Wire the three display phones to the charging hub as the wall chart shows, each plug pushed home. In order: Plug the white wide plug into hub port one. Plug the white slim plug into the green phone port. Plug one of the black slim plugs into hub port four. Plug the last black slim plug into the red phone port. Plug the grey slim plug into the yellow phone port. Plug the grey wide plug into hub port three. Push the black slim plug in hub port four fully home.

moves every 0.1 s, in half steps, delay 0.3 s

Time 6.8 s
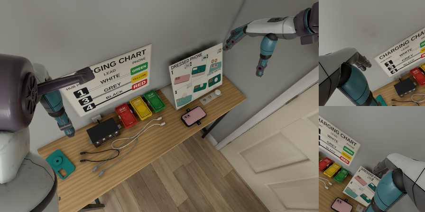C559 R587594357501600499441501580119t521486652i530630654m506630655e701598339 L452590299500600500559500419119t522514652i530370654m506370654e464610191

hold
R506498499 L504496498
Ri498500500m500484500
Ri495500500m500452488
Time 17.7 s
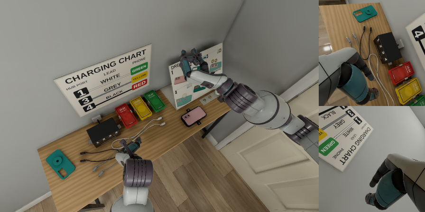C559 R544613375472489595405488471008t521538653i523579655m509554593e687665324 L492685309529556578570433523011t522464653i523419655m509446593e498689172

R516640472403526523500e449576437
R515644463404530522500e451572434
R510634456410530521500e455564435
R504620457418530521500e462552440
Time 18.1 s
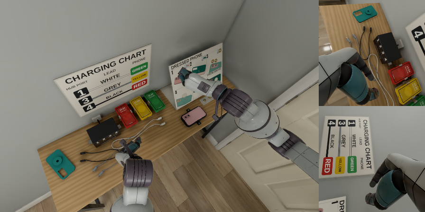C559 R547639374482544588408461500008t521538653i523579655m509554593e677682313 L492685309529556578570433523011t522464653i523419655m509446593e498689172

R498610462428530518500e466544446
R491594470440530516500e472534456
R485586477449530515500e478526464
R483576483457528514500e481522469
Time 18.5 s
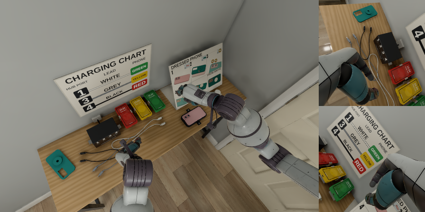C559 R550672363484590542421463549008t521538653i523579655m509554593e668696300 L492686309529556578570433523011t522464653i523419655m509446593e498689172

R480568489463526513500e485518474
R481564492469524513500e488516477
R481556495473524511500e491512480
R484550497477522509500e493510484
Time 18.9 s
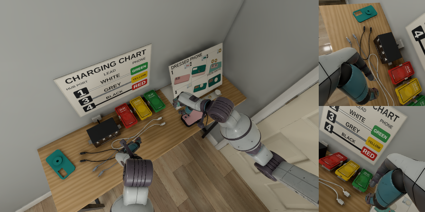C559 R546689357479597512438478575008t521538653i523579655m509554593e663702291 L492686309529556578570433523011t522464653i523419655m509446593e498689172

R484546497482520509500e494508485
R486544499484518507500e496508486
R487536500486516507500e495506488
R490530500488514505500e496506492
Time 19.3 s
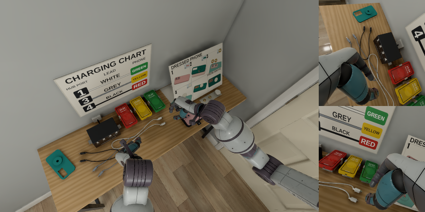C559 R542701355472596497453489588008t521538653i523579655m509554593e661704287 L492686309529556578570433523011t522464653i523419655m509446593e498689172

R493528499491510505500e498506493
R494520501493508505500e498504493
R494512501495506503500e497502495
R496508499496504502500e497500497
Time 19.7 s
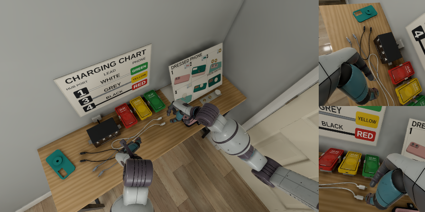C559 R540709355467594490464497593008t521538653i523579655m509554593e660706285 L492686309529556578570433523011t522464653i523419655m509446593e498689172

R498506499 L500502500
hold
hold
hold
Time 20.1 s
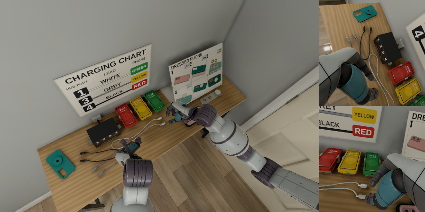C559 R538711355464593488467499594008t521538653i523579655m509554593e659706284 L492686309529556578570433523011t522464653i523419655m509446593e498689172

R480518515
R463536529
R456544534501500498500
R462544531
R472538518
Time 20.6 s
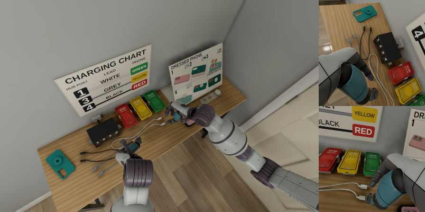C559 R537713356464593488467499594008t521538653i523579655m509554593e658706284 L493685309529556578570433523011t522464653i523419655m509446593e498689172

R484536510
R493534505
R497534503
R497532503i499505501m500501500
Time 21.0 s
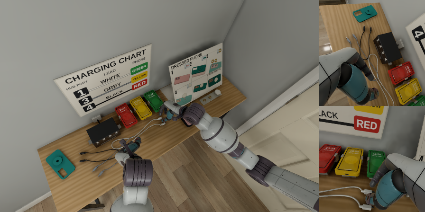C559 R529722362465593488467500594008t521538653i523578655m509554593e651705285 L492686310529556578570433523011t522464653i523419655m509446593e498689172

R498520506
Ri499506501
Rt499499500m500501501
Ri499507501
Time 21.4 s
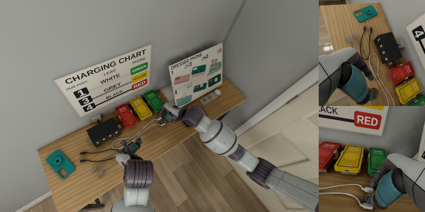C559 R529726362464593490468498595006t522538653i524575654m509554592e652706283 L493685309529556578570433523011t522464653i523419655m509446593e498689172

R496508507i499507501m500501502
R495506509t499501500i499503501m500501501
R497504510t499504501i500498501
Rt500504500i501497500
Rt500506500i501494500m500501501
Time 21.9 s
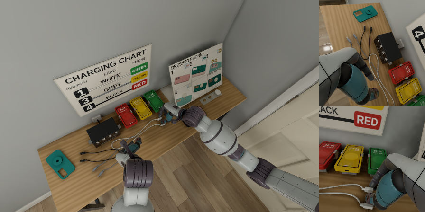C559 R529726361464593490468498595007t522538653i524576654m509554592e652706283 L493685309529556578570433523011t522464653i523419655m509446593e498689172

Rt500507499i501494500
Ri500495500
Rt499505500i500496500
Rt500502499i501496498
